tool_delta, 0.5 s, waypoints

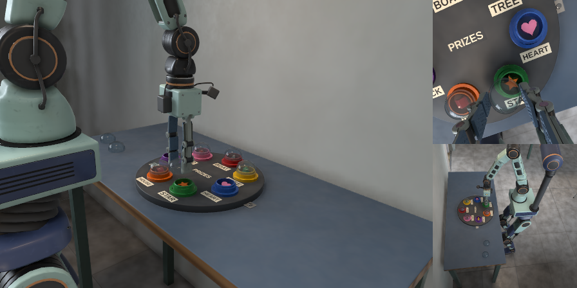R -78 315 773, 0 100 1, 59 1 -81, 50. Base. Camera 412, 1 33 94, 100 -4 0

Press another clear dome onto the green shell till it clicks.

R503513521500500499492 B500500500
